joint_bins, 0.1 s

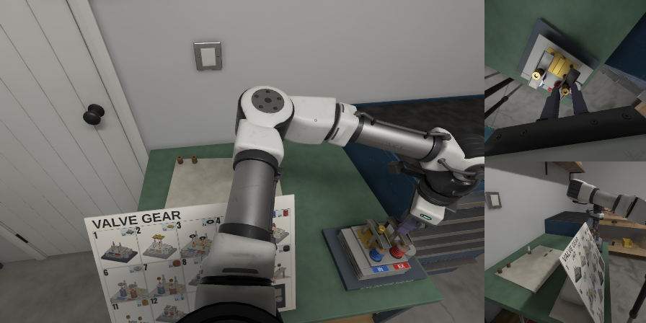R joints 9 104 96 103 -103 -81 -156, 489 -438 158, 1 0 -100, 72 -70 0, 22. Torso joints 684. Base. Camera 251 -11 658, 71 -10 -70, -13 -99 0

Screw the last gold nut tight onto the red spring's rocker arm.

128 128 128 128 128 128 129 39 128 128 128 128
